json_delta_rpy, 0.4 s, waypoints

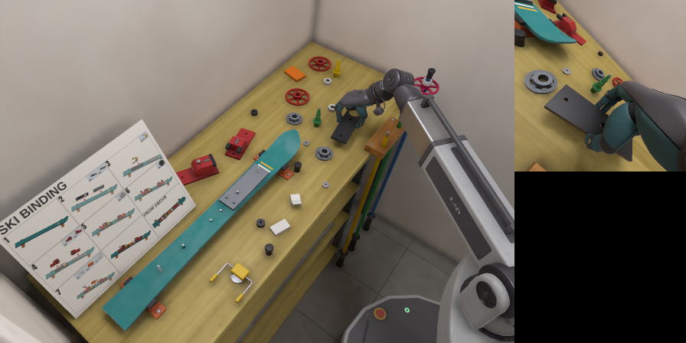R 509 -498 51, 0 0 -100, 98 -18 0, 49, tips 15 12 123, 24 77 123, 7 77 123, -8 29 66, -17 31 57. Base. Camera 456 515 1019, 21 -58 -79, -94 -35 0

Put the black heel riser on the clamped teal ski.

{"arm": {"position": {"x": 36.0, "y": 71.1, "z": 45.3}, "rotation": {"roll": 0.0, "pitch": 0.0, "yaw": 0.5}, "grip": 0.38, "thumb": {"thumb_x": 0.4, "thumb_y": 14.1, "thumb_z": -2.1}, "index": {"index_x": -0.9, "index_y": -8.7, "index_z": -1.0}, "middle": {"middle_x": -0.2, "middle_y": -7.1, "middle_z": -1.7}, "ring": {"ring_x": 0.0, "ring_y": 0.0, "ring_z": -3.1}, "little": {"little_x": 0.3, "little_y": 0.5, "little_z": -0.2}}, "base": {"forward": 0.0, "left": 0.2, "turn_left": 0.0}}
